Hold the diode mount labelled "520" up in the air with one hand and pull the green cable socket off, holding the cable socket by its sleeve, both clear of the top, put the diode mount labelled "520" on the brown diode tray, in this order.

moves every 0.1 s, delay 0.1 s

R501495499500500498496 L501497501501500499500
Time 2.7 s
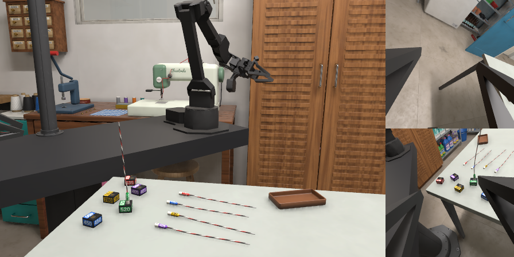C514 R424537393584531544547498412064 L577527560578535448459467415066

R506491498500501498500 L501497494501501498500
R513485497500503497493 L500498482503504498500
R522479495501505497500 L500498465504508496500
R529475493501506497493 L500499448506513495500
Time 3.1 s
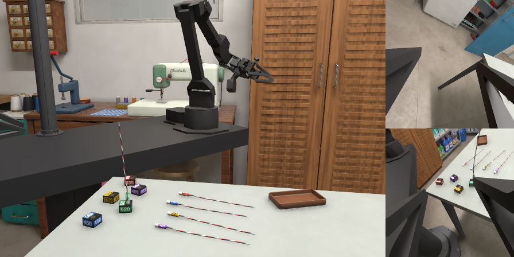C514 R426535393585531543545498411055 L577528556576535446456467416066

R533472493501507497500 L499499436506517494500
R534471493501508496493 L498501429506520494500
R534472493501508496500 L496501425506521494500
R534472494502508496496 L494501423506522494500
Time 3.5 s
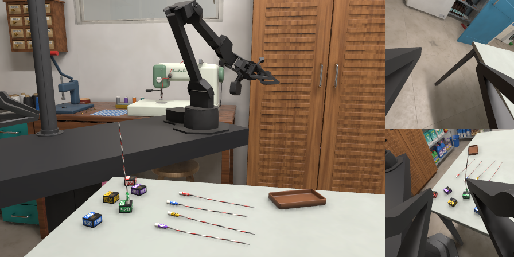C514 R435528390589528536538499408041 L576529536566535434439474425066

R532474494502507497500 L492503422506523494500
R527476495502506497500 L491505423506523495500
R520481497 L491504424506524494500
R513487498 L491500424506524493500
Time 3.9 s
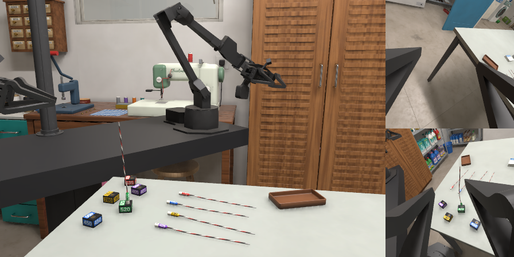C514 R443522389592526531532500405037 L574531513550537422421482441066

R508491499 L490499425506524493500
L488499426506524493500
L484501428505524494500
L481503429505524494497
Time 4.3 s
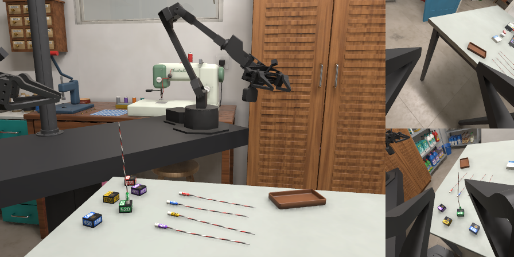C514 R444522388592526530531500405037 L569532490531540414408491463066

L479504431505525494500
L477504432506525494497
L475504435506525494500
L472505437506524494500
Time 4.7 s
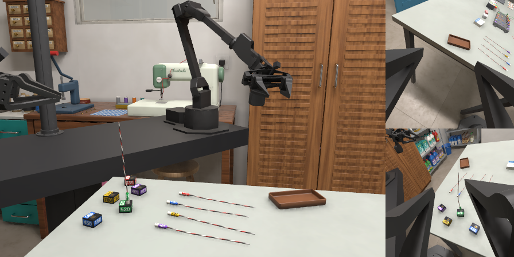C514 R444522388592526530531500405037 L560535468507546411400498491062

L470505439506524494500
L467505441505524494500
L464505444505525495500
L461505446505525495497
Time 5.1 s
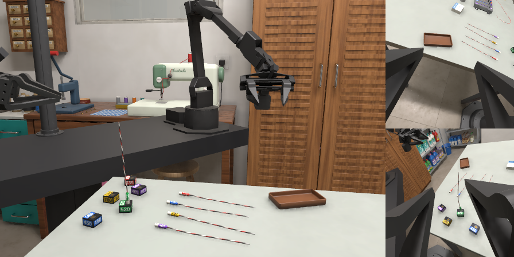C514 R444522388592526530531500405037 L550537453489551415401503514062

L459505449505525495500
L456505452505525495500
L454505455505525495500
L453506457505525495497
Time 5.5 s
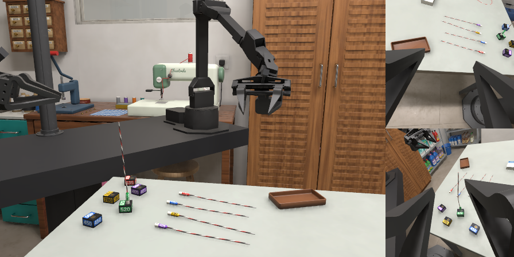C514 R444522388592526530531500405037 L535541437469558425410506543056

L451506458505525495500
L451507459505525495500
L450507460505525495500
L450507460505525494497
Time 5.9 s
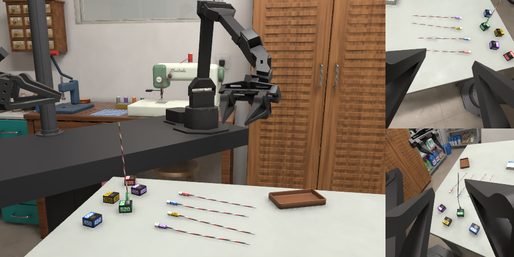C514 R445522388592526530531500405037 L520544426454565440424506565053

L450507460505525494500
L450507460505525495500
L449508461505525495500
L449510463505525495500
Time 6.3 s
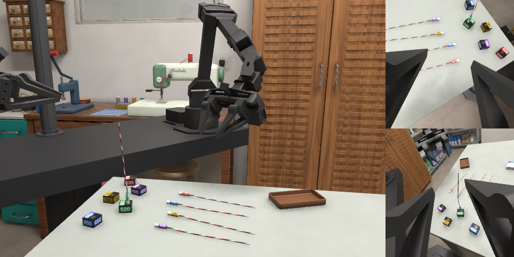C514 R445522388592526530531500405037 L505548414444571458444505583053

L448513465504525495500
L448517468504525495497
L449520472504525495500
L451523477505524495500
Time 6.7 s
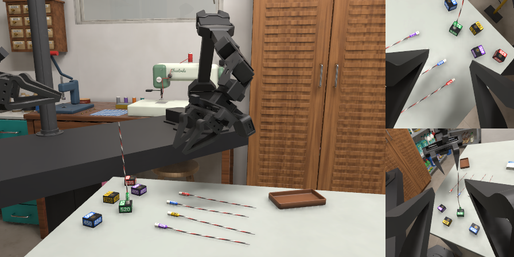C514 R445521388592526530531500405037 L491554406440576475465502594050

L458522482504520496500
L467519488503516497500
L478511492501511498500
L487503495
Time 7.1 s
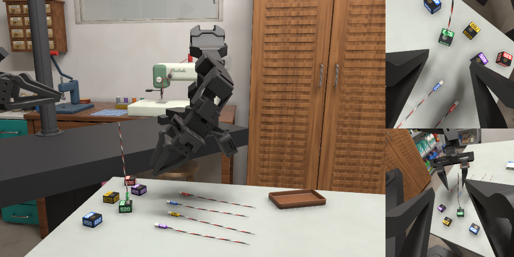C514 R445521388592526530531500405037 L479563403440579492485498599050

hold
hold
L498493496
L493499493498502499500
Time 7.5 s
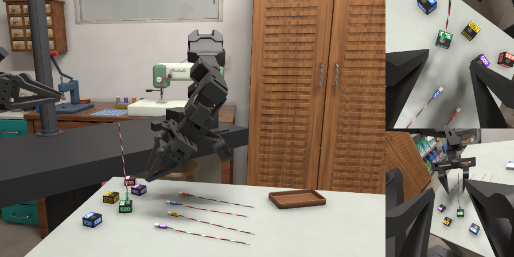C514 R445521388592526530531500405037 L479564403440580493486498599050

L487506489498504499500
L480515487497505498500
L477520486497506498500
L478519487
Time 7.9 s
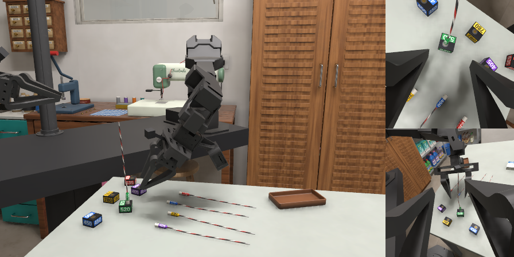C514 R445521388592526530531500405037 L475569400441581495490499599050

L481517488497503499500
L485513491497501500500
L488510492497501501500
hold
